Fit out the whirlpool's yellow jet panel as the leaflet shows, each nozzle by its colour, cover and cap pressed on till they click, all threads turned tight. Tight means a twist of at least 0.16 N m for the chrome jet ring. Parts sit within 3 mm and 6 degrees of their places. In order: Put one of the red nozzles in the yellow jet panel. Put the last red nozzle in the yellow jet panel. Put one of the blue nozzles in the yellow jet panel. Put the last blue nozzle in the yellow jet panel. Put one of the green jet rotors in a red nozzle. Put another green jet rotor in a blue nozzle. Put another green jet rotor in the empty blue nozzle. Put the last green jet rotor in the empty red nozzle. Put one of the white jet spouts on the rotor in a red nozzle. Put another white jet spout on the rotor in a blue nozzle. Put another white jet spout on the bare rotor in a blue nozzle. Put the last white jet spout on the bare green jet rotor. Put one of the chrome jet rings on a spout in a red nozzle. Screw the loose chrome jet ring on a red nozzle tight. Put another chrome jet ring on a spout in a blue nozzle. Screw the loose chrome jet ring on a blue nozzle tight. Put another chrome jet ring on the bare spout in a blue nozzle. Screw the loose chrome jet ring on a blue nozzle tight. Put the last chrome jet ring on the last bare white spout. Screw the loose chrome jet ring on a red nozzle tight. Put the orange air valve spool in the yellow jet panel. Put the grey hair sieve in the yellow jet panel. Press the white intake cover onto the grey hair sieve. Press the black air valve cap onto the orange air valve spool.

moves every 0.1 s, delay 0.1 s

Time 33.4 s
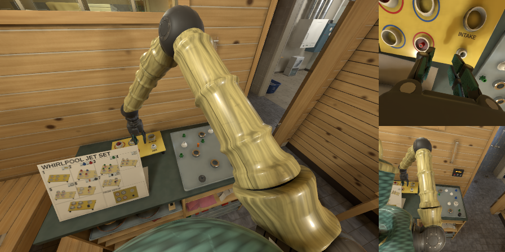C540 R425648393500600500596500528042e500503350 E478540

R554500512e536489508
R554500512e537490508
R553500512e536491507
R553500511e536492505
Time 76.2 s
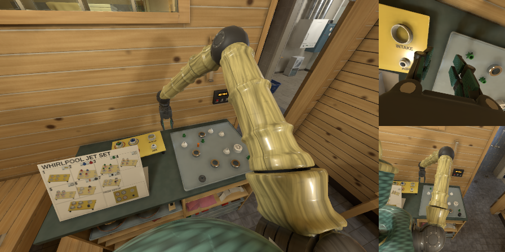C540 R465649430500600500596500528048e537515367 E478540

R546514513
R540522512e526513508
R530528509
R522530507
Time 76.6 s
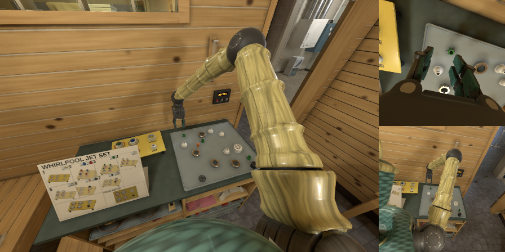C540 R484656436500600500596500528048e549520371 E478540

R512524504
R505516501
R501507499
hold
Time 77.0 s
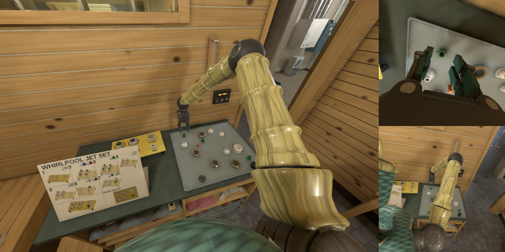C540 R489665437500600500596500528048e549524372 E478540

hold
hold
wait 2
R499500499
hold
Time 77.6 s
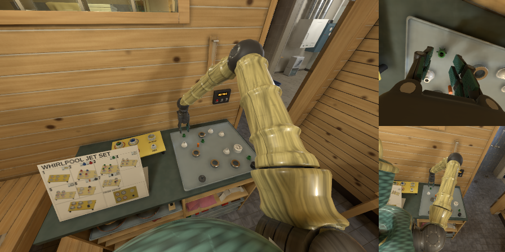C540 R488666437500600500596500528048e548524372 E478540

R499499500
R499499500
hold
hold
R500504500
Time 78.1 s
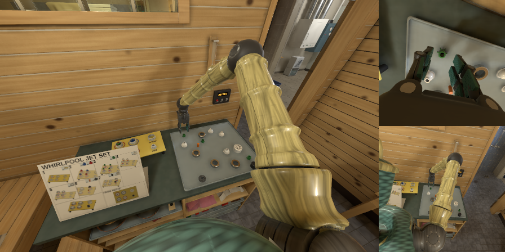C540 R488665437500600500596500528048e548524372 E478540

R500509500
R500515500
R500519500
R500520500e498514505
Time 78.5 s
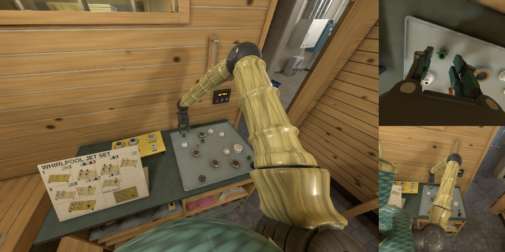C540 R488670437500600500596500528048e547528374 E478540

R500517500e499513505
R500511500
R499506499
hold
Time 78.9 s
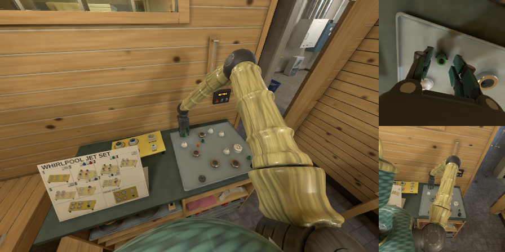C540 R488677437500600500596500528048e546532375 E478540

hold
R500499500500500500460
R500500500500500500460
R500500500500500500460
